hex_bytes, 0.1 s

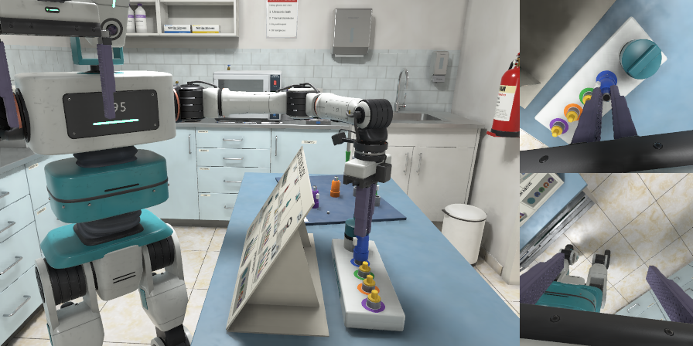R -310 90 593, 0 100 0, -78 0 -62, 128. L 235 371 765, 0 100 0, 67 0 74, 14. Base. Camera 495, 0 30 95, 100 -1 0

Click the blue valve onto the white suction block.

800800800800800800000800802830800800800FFF800800800
